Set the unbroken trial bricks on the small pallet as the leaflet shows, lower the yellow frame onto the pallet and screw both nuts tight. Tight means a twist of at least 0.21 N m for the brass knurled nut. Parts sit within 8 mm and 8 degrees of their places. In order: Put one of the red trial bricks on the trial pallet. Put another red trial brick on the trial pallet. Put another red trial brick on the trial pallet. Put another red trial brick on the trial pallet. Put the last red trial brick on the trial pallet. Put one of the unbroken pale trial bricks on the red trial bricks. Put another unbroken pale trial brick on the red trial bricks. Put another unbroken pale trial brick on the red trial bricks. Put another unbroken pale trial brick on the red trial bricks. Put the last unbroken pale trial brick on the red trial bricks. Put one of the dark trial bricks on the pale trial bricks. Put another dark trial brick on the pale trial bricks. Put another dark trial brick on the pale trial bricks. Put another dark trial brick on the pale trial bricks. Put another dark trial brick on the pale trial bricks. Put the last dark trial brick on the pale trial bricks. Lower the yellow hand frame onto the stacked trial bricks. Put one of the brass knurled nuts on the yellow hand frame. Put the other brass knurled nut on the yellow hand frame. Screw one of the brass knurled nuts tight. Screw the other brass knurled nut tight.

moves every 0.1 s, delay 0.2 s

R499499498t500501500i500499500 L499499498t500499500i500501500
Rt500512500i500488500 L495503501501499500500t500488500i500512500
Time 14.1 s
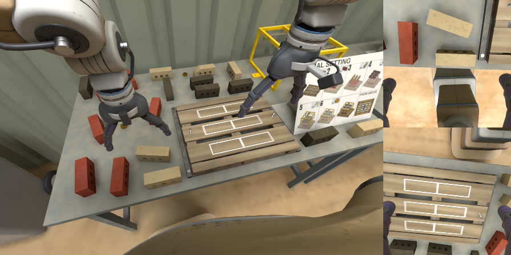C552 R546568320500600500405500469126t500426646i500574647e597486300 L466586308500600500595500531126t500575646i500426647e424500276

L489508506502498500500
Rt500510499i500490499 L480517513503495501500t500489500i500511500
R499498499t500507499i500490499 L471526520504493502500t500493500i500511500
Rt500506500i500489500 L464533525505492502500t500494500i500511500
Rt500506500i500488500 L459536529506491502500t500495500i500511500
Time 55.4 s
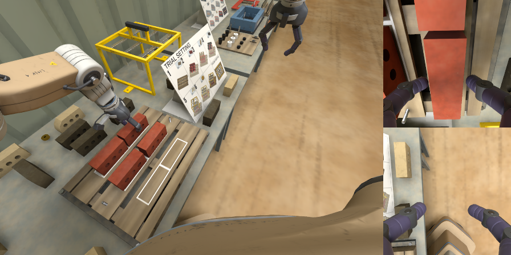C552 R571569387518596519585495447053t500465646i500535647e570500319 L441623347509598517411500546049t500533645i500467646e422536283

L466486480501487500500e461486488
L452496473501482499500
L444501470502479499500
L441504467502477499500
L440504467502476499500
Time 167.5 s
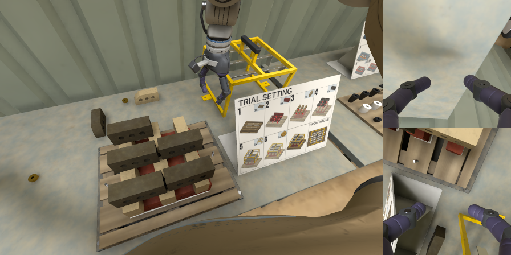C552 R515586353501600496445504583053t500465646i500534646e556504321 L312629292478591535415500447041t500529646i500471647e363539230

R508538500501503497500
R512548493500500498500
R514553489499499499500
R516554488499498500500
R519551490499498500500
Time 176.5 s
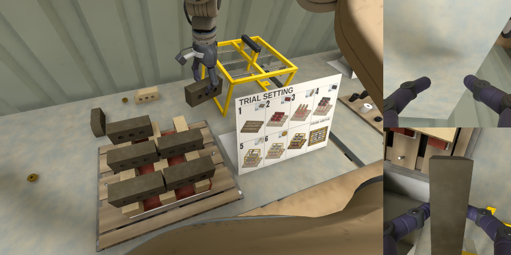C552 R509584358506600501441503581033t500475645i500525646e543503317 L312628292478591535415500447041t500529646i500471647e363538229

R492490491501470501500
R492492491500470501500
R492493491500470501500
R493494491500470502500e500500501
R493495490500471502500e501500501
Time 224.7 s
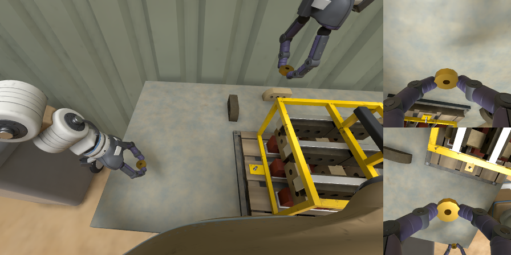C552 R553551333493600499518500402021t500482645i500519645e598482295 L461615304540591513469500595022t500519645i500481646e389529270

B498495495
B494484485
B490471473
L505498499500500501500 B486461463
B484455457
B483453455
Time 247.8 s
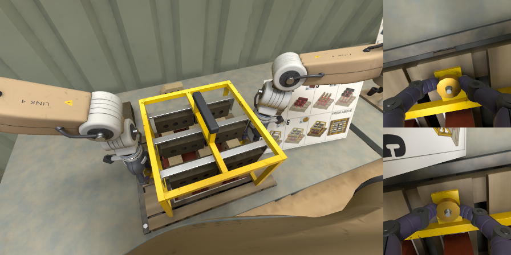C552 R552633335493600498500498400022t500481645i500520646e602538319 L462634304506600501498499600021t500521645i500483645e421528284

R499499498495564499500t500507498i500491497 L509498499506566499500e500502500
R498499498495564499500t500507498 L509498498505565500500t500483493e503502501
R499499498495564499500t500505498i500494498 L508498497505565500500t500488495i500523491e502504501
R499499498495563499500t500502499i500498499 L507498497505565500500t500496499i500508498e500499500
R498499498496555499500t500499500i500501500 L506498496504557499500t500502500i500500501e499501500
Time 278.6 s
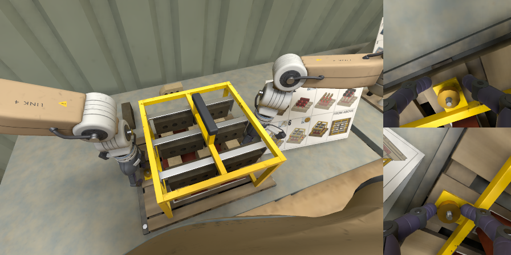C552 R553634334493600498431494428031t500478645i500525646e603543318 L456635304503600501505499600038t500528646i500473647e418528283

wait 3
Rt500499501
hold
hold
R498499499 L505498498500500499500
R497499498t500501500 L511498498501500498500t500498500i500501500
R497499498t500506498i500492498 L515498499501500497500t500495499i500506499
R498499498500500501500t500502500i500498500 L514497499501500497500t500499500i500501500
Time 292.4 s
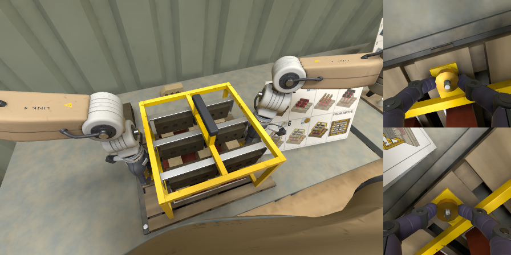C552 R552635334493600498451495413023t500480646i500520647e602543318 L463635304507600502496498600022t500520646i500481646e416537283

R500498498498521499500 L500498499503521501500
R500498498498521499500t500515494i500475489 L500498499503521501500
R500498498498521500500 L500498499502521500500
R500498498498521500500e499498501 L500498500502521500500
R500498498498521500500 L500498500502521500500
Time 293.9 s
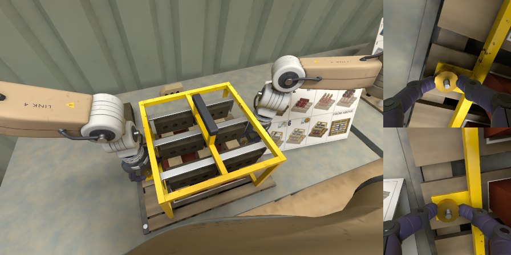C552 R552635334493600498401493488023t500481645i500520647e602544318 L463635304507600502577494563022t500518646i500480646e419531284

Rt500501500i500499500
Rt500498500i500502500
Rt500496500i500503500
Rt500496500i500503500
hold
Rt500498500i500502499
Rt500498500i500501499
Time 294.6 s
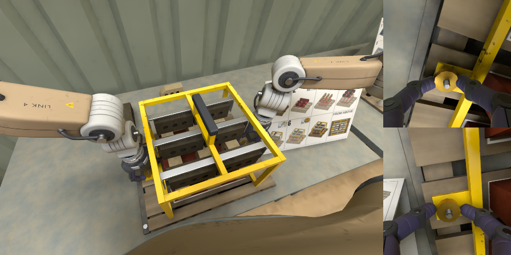C552 R552635334493600498401493487031t500477646i500525647e602544318 L462635304507600502577493563022t500518646i500480646e419531284

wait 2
R499498498501488500500
R499498498503466501500
R499498499504449501500
R500499499504441501500e498494502
R500499499504442501500
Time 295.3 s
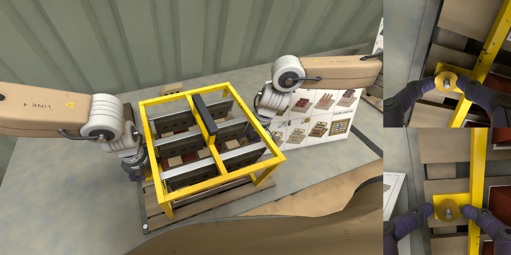C552 R552635334493600498406493468034t500475646i500526646e602544318 L462635304507600502577493563022t500518646i500480646e419531284

R499498499504441502500t500499500
R499498498504441502500
R500498498505440502500
R500498499505442501500e498492502
R500499499505443501500
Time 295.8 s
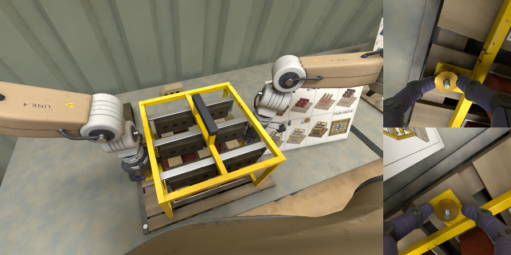C552 R552635334492600497480496402035t500474646i500526646e602542318 L462635304507600502577493563022t500518646i500480646e419531284

R499498499504453501500t500510500i500490500
R499498498502475501500t500503499i500495499
Rt500503500i500497500
Rt500498500i500496500
hold
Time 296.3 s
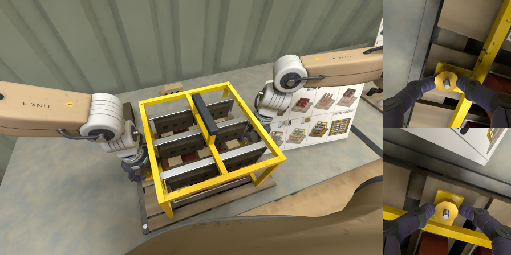C552 R552634334492600498559503419026t500478646i500521646e602539319 L462634304507600502577493563022t500518646i500480646e419531283

hold
Rt500506499i500493498
Rt500510497i500488495
Rt500508498i500490496
R500499499t500508498i500490497
Ri500490497
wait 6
R501499499499508499500 L501498500501508500500
R501499499499516499500 L501498500502516500500
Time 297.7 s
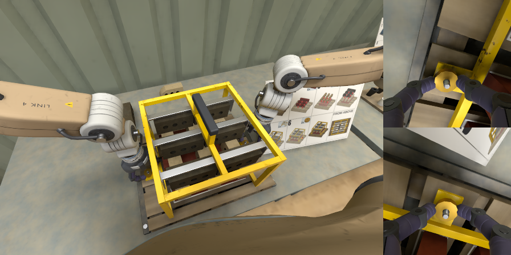C552 R552634334492600498559503419023t500479646i500518646e602539319 L462634304507600502577493563022t500518646i500480646e419531284

R500499499499521499500t500508497i500488496 L500498500502520500500
R500499498499522499500t500510497i500486495 L500498500502521499500e504492500
R501499499498521499500t500511496i500483494 L501498501502521499500
R501499499498521500500t500513496i500481493 L501498501503521500500
R501499499499521500500t500514495i500479492 L501498501503521500500
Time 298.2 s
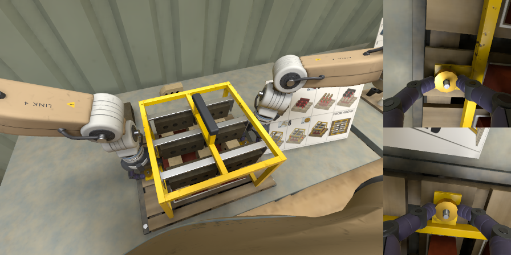C552 R552635334492600498537501407023t500479646i500518646e602540319 L463635304507600501591493542022t500518646i500480646e421529284

R501499499499520499500t500516494i500477490 L501498501502520500500e499500500
R501499499499513499500 L501498501501512499500
hold
Ri500476490
L501498501501500499500
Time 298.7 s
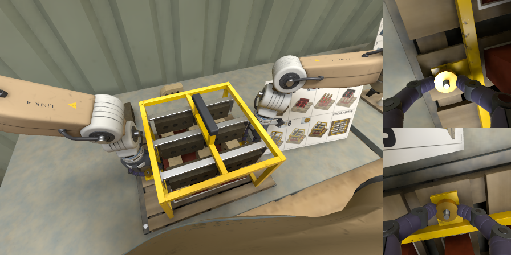C552 R553635335493600498505499400022t500480645i500518646e602541319 L462635304507600501599493510022t500518646i500479646e422527284

hold
hold
L500499499500500500500
hold
hold
hold
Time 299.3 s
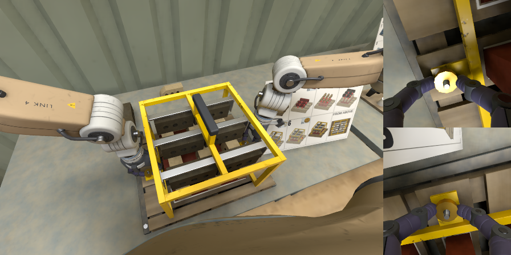C552 R553635335492600498504499400022t500480645i500518646e602541318 L462635304507600501599493509022t500518646i500480646e422527284

L500499499500500500500
hold
hold
hold
Lt500484493i500522492
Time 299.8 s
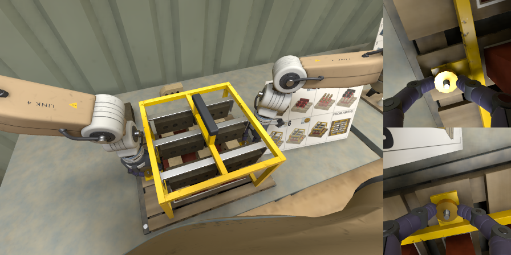C552 R552635334492600498504498400022t500480645i500518646e602541318 L462635304506600501599494508022t500518646i500480646e422527284

Lt500492497i500511497
Lt500501500i500500501
Lt500502500i500498500
Lt500504500i500496500
Lt500507499i500495499
Li500495500
Lt500503500i500498500
Li500501500
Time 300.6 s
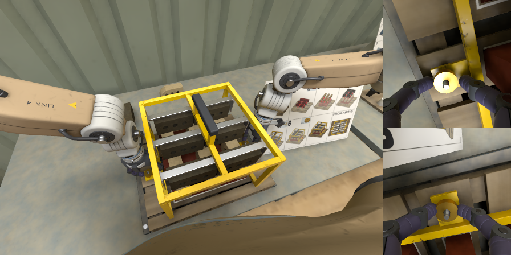C552 R552635334492600498504498400022t500480645i500518646e602541318 L462635304507600501599493508033t500525646i500475646e422527284

hold
Li500501500
L500498499500484499500
L501498500499461498500
L501498500497444498500
L501499501496440499500
L500499499495439499500t500502500
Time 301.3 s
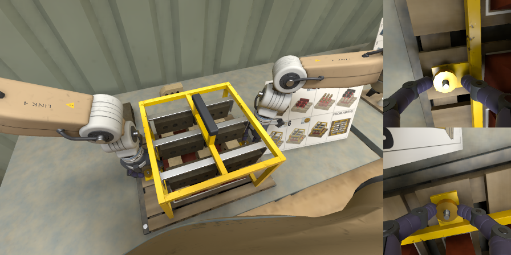C552 R552635334492600498504499400022t500480645i500518646e602541318 L463635304507600502594492533034t500525646i500474646e420529284

L500499499495439499500
L501499499496439498500e495513499
L500499499496439499500t500499500i500502500
L499499498496438499500t500499500
L500499498496439498500
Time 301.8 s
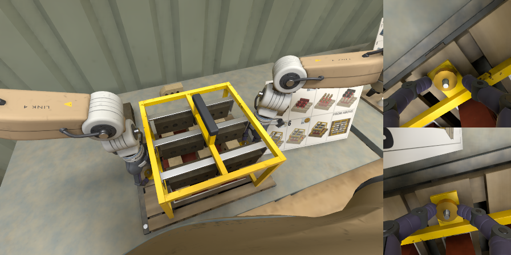C552 R552635334492600498504498400022t500480645i500518646e602541318 L463635305508600502517496598037t500527646i500473647e416537283

L500499499496440498500
L499499499495439499500
L499499498495439499500e499512498
L500499498495440498500e500502500
L500499499496438498500
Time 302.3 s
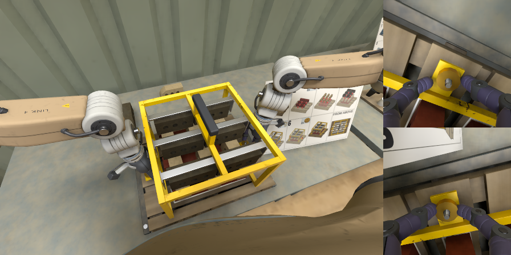C552 R552635334492600498504498400022t500480645i500518646e602541318 L463635305507600503421504561035t500526646i500475647e414544282

L500498499496440499500t500499500i500501500e501500500
L500498499497455499500t500490500i500505500
L500499499498478499500t500495500
Lt500501500i500505500
Lt500502499i500505500
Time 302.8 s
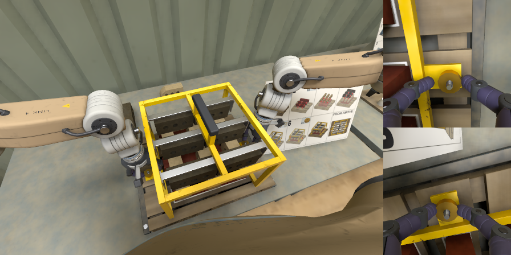C552 R552635334492600498504498400022t500480645i500518646e602541318 L463635305507600503406507466032t500525646i500476647e414546282

L501499498500500500500t500497499i500501500
Lt500489497i500509497
Lt500483495i500517493
Lt500483494i500520491
Lt500482494i500522490
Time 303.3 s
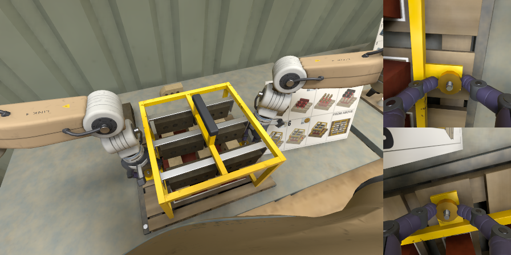C552 R552635334492600498504498400022t500480645i500518646e602541318 L463635304507600502409507460026t500524646i500482646e414546281

Li500522490
hold
hold
R501499498499508500500 L501498499501508500500
R501499498499516500500 L501498499502517500500
R501499498498520499500 L500498499502521500500e502493502
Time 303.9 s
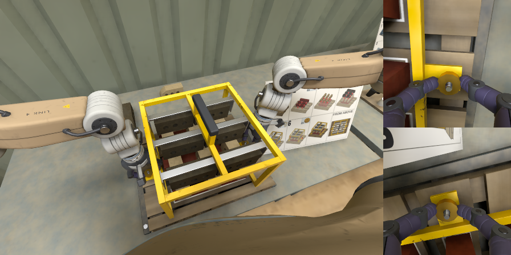C552 R553635334492600498504499400022t500480645i500518646e602541318 L463635304507600502408507460024t500523646i500482646e414546281

R501499499498521499500 L500498500502521500500
R501499499498521499500 L501498500502521500500
R502499498499521499500 L501498500502521500500
R501499498499521499500 L501498499502522500500
R501499498498521499500 L501498499502522500500
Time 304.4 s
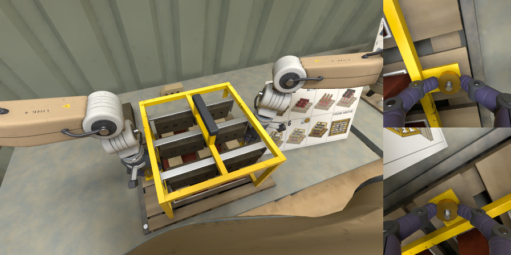C552 R552635334492600498472496404022t500480645i500519647e603542318 L463635305507600502401507492024t500523646i500483646e414544282

R501499499498521499500 L501498500502522501500
R502499498498521500500 L501498500502521501500
R502499498498521500500 L501498500502521500500
R501499498498521499500 L501498500502521500500
R501499498498521499500t500513495i500475489 L501498500502521500500
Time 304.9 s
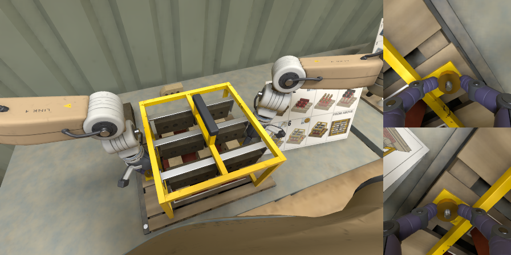C552 R553635334493600498439494421022t500481645i500519647e603543318 L463635304507600502405506529024t500523646i500483646e415542282

R501499498499520499500 L501498500502520500500e502493501
R501499498499516500500 L501498500501516500500
R501499499499511500500e497498502 L501498500501511500500
R500499499500498500500e498501501 L500499499500498500500
Re498502501
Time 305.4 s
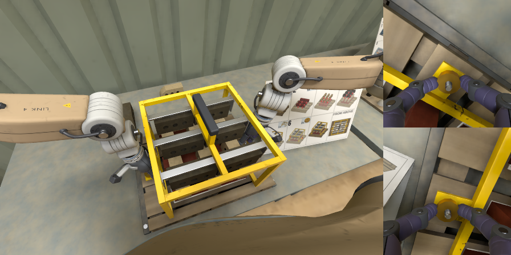C552 R553635334493600498416493446022t500481645i500519647e603544318 L463635304507600502419504559024t500523646i500482646e416539283

hold
hold
hold
L500497499501509499500
L501496500502517499500
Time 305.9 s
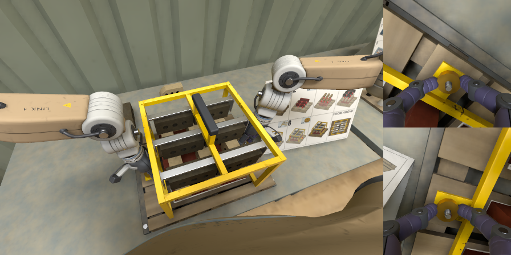C552 R552635334493600498417493444022t500481645i500519647e603544318 L462635304507600502418504558023t500523646i500483646e415539283

L501497500502521500500
Ri500474488 L501497500502521500500
Rt500511497i500477490 L501497500502521500500
Rt500509497i500480492 L501497500502521500500
Rt500511497i500477490 L501497500502522500500
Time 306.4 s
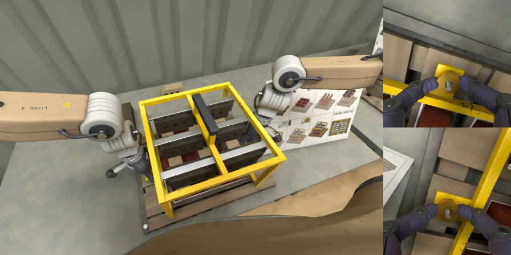C552 R552635334493600498417493444022t500481645i500519647e603544318 L462635304508600502439503579023t500522646i500483646e415537283

Rt500513495i500475488 L502497501502522500500
Ri500474488 L502497501502521500500
L502497500502521500500
L502497500502521500500
L502496500503521500500
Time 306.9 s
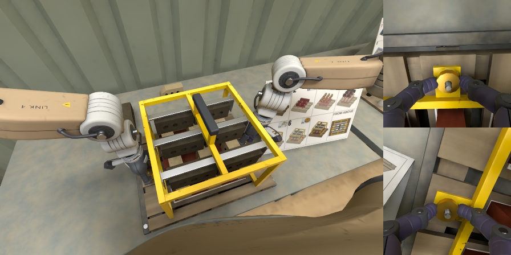C552 R552635334493600498417493444022t500481645i500519647e603544318 L462635304508600502471501596023t500522646i500482646e416535283

L502496500503522500500e505490501
L502497500502521500500
L502497500502517500500
L502497500502511500500
L502497500502508500500
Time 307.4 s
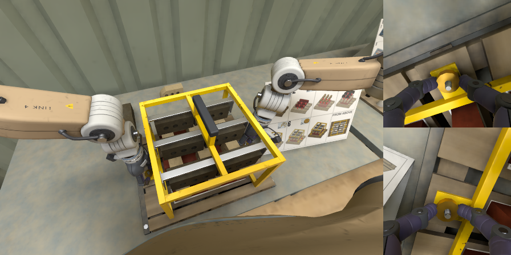C552 R552636334493600498417493444022t500481645i500519647e603545318 L462636304508600501507498600023t500522646i500482646e418533283

L502497500501507500500
L502497500501507500500
L502497500501508500500
L502497500502508499500
L502497500502507499500
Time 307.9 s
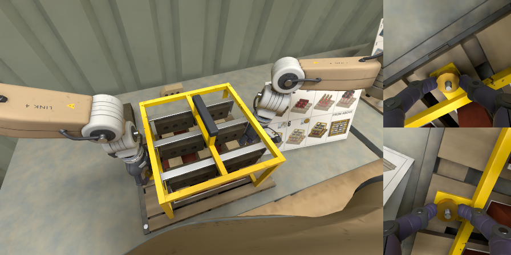C552 R552636334493600498417493444022t500481645i500519647e603545318 L462636304507600501520497598023t500522646i500482646e419532284

L502497500501507499500i500522491
L502497500501507500500
L502497500501508500500
L502497500502508500500
L502497500502507499500
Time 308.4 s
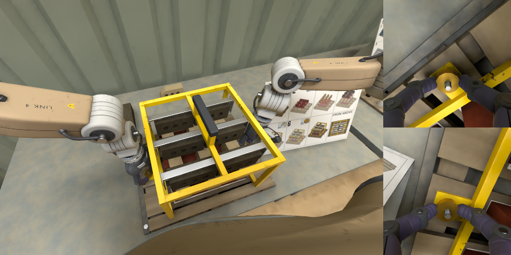C552 R552636334493600498417493444022t500481645i500519647e603545318 L462636304507600501532496595023t500521646i500481646e419531284

L502497500502507499500
L502497500501508500500
L502497500501508500500
L501497500501507500500
L501497500502508500500
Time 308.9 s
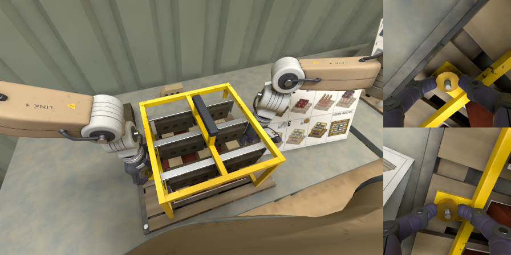C552 R552636334493600498417493444022t500481645i500519647e603545318 L463636304507600501544496590023t500521646i500481646e420530284

L501498500502513500500
L500498501502517500500
L500498501502515500500
L500498501502511500500
L500498501501509500500
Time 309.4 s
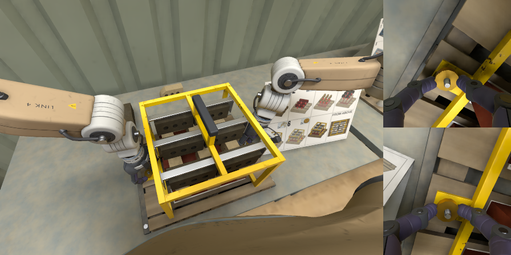C552 R552636335493600498417493444022t500481645i500519647e602545318 L463636304507600501561494579022t500519646i500480646e421529284

L500499499500500500500
hold
hold
hold
hold
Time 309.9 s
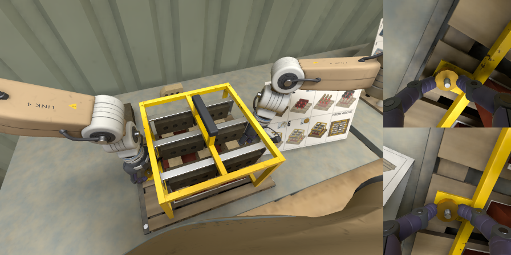C552 R552636334493600498417493444022t500481645i500519647e602545318 L463636304507600501565494576022t500519646i500480646e421529284

R500498499499507500500 L499498500502506500500
R499498499498514500500t500521491i500463479 L499498502503512500500t500479490i500536481
R499498499498518500500t500527487i500456471 L500498502503515500500t500473486i500544474
R500498499499519500500t500525488i500458473 L500498501502516500500i500544473
R500498499499519500500t500520492i500465481 L500498501502516500500t500473485i500545472e497504500
R500498499499517500500t500513495i500473487 L500498501502516499500
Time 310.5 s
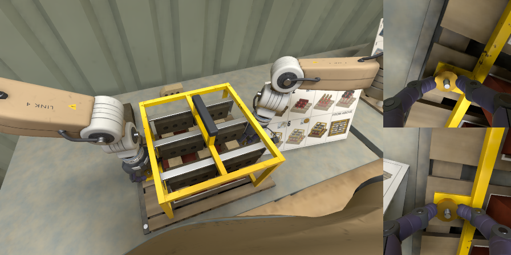C552 R552636335493600497408492461021t500481645i500518647e602545318 L462636304507600503575493566021t500518645i500480646e422528284

R500498499499511500500t500516494i500469484 L500498501501510499500t500473486
Rt500520492i500465481 Li500544474
Rt500523490i500461477
Rt500526488i500458473
R500498499500501500500t500528486i500455469 L501497501501501500500
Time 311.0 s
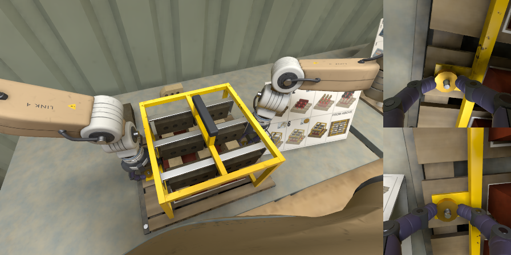C552 R552636335493600497402492480021t500481645i500519647e602546318 L462636304507600502585493552021t500518645i500480646e421529284

R500498499500506500500 L501497501502505500500i500545473
R500498499500511500500 L501498501502509499500
R500498499499514500500 L500498501502511499500
R500498499499515500500 L501497501502512500500i500543474
R500498499499515500500 L501497500502512500500i500544473
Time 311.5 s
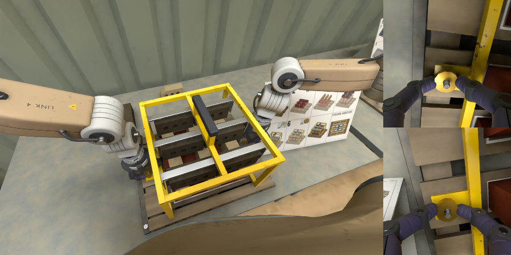C552 R552636335493600498401493490021t500481645i500519646e603546318 L462636304507600502589492545021t500518645i500480646e421529284

R500498499499515500500i500455470 L501497500501511499500
R500498499499510500500 L501498500501507499500e498502500
hold
hold
hold
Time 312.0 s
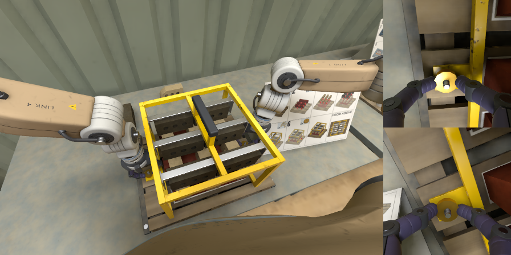C552 R552636334493600497401493510021t500481645i500519647e602547317 L462636304507600502594492532021t500518645i500480646e422528284

hold
hold
L500499499500500500500
hold
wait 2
L499499499500500500500
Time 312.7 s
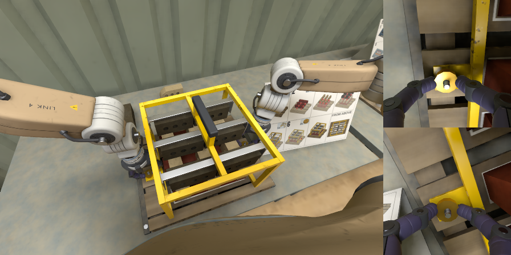C552 R552636334493600497401493510021t500481645i500519647e602547317 L462636304507600502594493533021t500518645i500481646e422529284

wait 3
Rt500520492i500466482 Lt500481491i500534483
Rt500506498i500489496 Lt500494498i500511497
Rt500499500i500501500 Lt500501500i500499500
Rt500497500i500503500 Lt500503500i500497500
Rt500495500i500505500 Lt500504500i500495500
Rt500493500i500505499 L500499498i500497500
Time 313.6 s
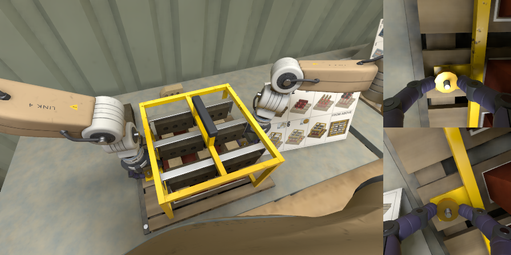C552 R552636335493600497401493510025t500480645i500521647e602547317 L462636304507600502594493534025t500520645i500479646e421529284

Rt500496500
Rt500498501i500502500 Lt500502500i500499500
Li500499500
L500498500501502499500t500502500
R499498498501495500500 L500497500501498499500t500502501i500499500
R499497498502478500500 L500496500500481499500
